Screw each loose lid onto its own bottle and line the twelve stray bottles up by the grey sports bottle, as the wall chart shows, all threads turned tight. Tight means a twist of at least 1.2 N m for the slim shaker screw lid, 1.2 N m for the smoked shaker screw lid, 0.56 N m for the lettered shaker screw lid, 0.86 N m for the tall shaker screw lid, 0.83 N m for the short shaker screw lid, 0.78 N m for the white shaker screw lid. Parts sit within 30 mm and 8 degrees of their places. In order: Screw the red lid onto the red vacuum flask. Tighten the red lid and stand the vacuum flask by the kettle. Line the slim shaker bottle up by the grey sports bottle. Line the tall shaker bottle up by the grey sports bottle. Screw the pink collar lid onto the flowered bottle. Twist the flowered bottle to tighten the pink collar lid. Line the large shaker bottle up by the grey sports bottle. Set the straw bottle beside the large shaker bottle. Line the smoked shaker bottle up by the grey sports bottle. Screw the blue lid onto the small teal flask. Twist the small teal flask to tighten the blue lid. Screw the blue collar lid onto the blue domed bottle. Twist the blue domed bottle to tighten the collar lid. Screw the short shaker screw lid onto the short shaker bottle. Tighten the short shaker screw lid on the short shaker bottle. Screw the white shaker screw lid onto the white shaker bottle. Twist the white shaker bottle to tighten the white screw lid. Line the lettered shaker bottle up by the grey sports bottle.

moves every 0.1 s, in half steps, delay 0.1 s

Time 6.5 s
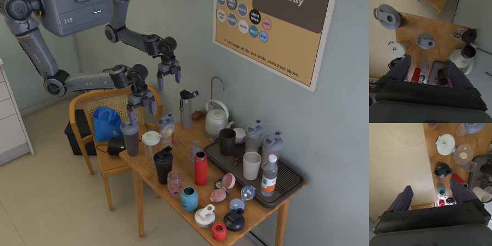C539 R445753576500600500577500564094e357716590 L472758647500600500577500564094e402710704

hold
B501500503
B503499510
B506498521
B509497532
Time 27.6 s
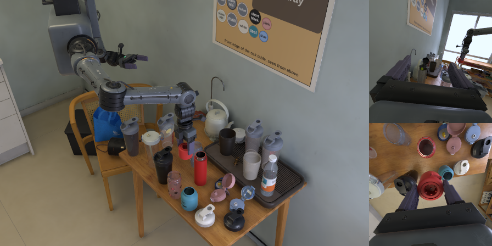C539 R491787561500600500564500423060e425698538 L429765720583482448447500415094e344729809

hold
R500500500
hold
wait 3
R511502504502500502500
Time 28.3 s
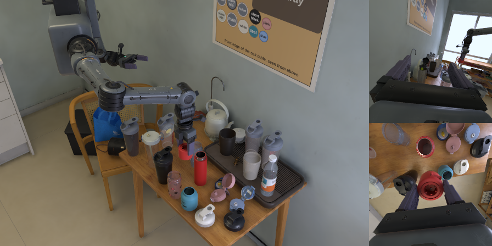C539 R491786561500600500564500423060e425698538 L429765720583482448447500415094e344729809

R524506513505500503500
R544512525511500508500
R560518535517500516500e585500562
R570520539519500518500e599492587
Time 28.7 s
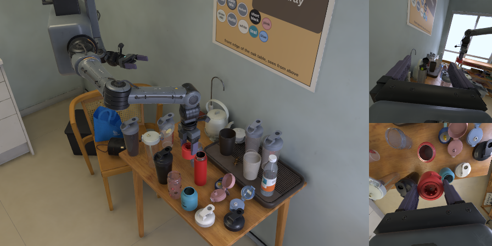C539 R498789565494600506564509424060e437698546 L429765720583482448447500415094e344729809

R568518536518500514500e593496594
R550524526513500509500e567506581
R528532514e541516551
R511528504502500500500e516516524
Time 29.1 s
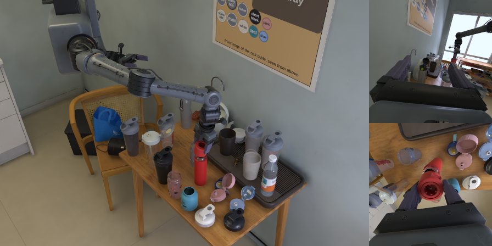C539 R511794572484597518563524426060e453700564 L430765720583482448447500415094e344729809

R502520502
R500514500
R500508502
R497506504
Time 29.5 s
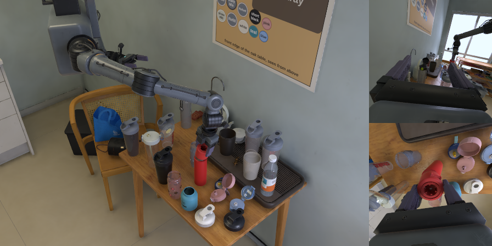C539 R511798573484597518563524426060e454701565 L429765720583482448447500415094e344729809

R495504505
R493502507
R492500511498500500500
R492502509491500494500
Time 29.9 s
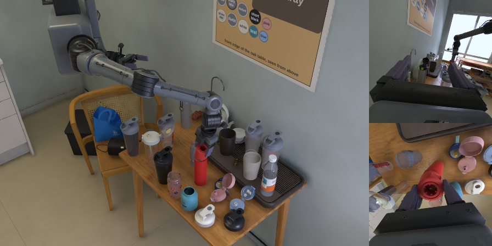C539 R510799574484597518563524426060e452701563 L429765720583482448447500415094e344729809

R493504507484500487500
R493502507481500484500
R495502507481500484500
R499504506486500487500
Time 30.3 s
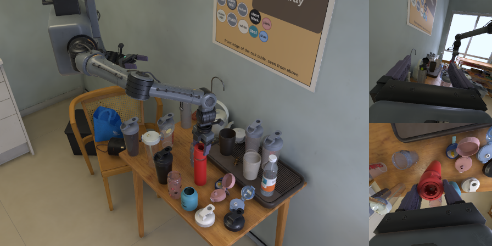C539 R508800576494600506564508424060e447699556 L429765720583482448447500415094e344729809

R499506504491500492500
hold
hold
hold
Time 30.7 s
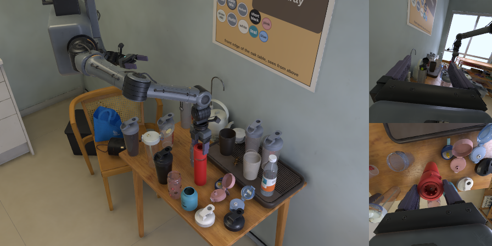C539 R508800576499600500565500424060e446699555 L429765720583482448447500415094e344729809

R500508498
R503514496
R502516498
R500516500500504498500
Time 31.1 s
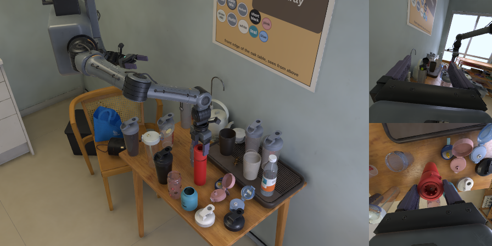C539 R509802576499600500564501424060e447700555 L429765720583482448447500415094e344729809

R498516500498520498500
R498516500498540498500
R498516500498564498500
R498518500498582498500
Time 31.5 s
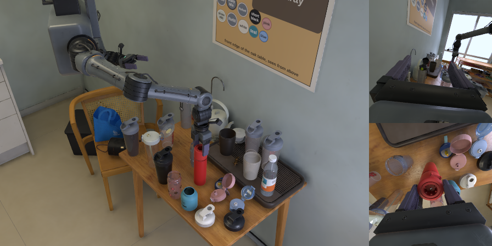C539 R509802576499600500552501415060e447701555 L430765720583482448447500415094e344729809

R496518497498590498500
R496518497498592498500
R496518497498594498500
R496516497498594500500e498512500
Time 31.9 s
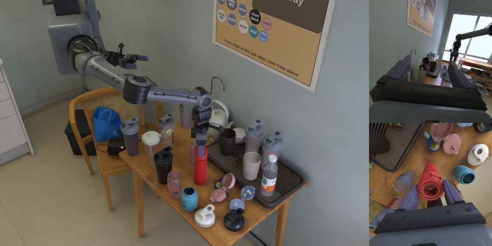C539 R509802576499600501481500402060e445704554 L430765720583482448447500415094e344729809

R496516497498592500500e496512499
R495516497498592500500e498512500
R491516496500594502500
R491516496500590502500
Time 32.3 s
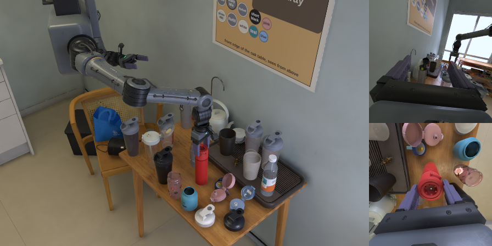C539 R510802576501600500422501437060e445706554 L430765720583482448447500415094e344729808

R490516498500572502500
R490516498502552502500
R490516500502530502500
hold
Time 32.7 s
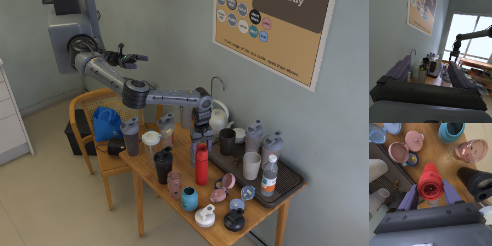C539 R510802575501600500402501480060e444707554 L430765720583482448447500415094e344729808

R490516500500502502500
hold
hold
R490506500
R490492500
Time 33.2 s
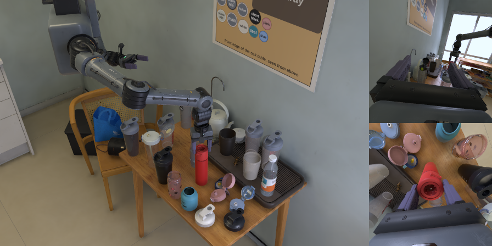C539 R509802576501600500402501482060e444707554 L430765720583482448447500415094e344729808

R492466498502494502500
R502436500500486500500e498464491
R504412501500468500500e494440491
R501398506500446500500e496428491
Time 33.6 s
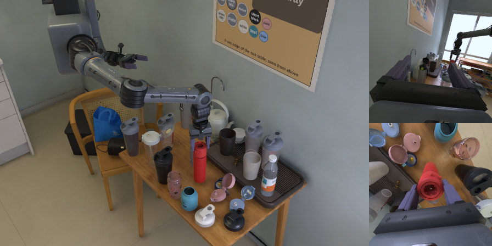C539 R508793576500600500403500474060e443700552 L429765720583482448447500415094e344729809

R494390509500430500500e491422494
R493390515500422500500e490420498
R492394521500416500500e489416504
R488396530500410500500e490416510
